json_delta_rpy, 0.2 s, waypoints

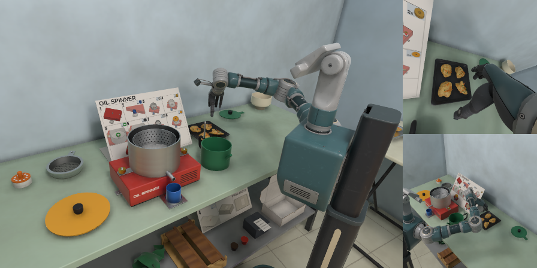R 611 -265 956, -2 0 -100, 64 -77 -1, 96, tips 20 -16 122, 22 114 120, 4 96 125, -13 107 121, -28 70 109. Base. Camera -85 820 1488, 50 -73 -46, -80 -59 6

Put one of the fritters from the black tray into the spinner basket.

{"arm": {"position": {"x": 3.5, "y": -44.1, "z": -31.8}, "rotation": {"roll": -0.3, "pitch": -0.3, "yaw": -10.0}, "thumb": {"thumb_x": -0.3, "thumb_y": 0.7, "thumb_z": 0.5}, "index": {"index_x": 0.8, "index_y": -0.2, "index_z": 0.1}, "middle": {"middle_x": 0.0, "middle_y": -0.2, "middle_z": 0.0}, "ring": {"ring_x": 0.1, "ring_y": -0.2, "ring_z": 0.0}, "little": {"little_x": 0.0, "little_y": 0.2, "little_z": 0.1}}}
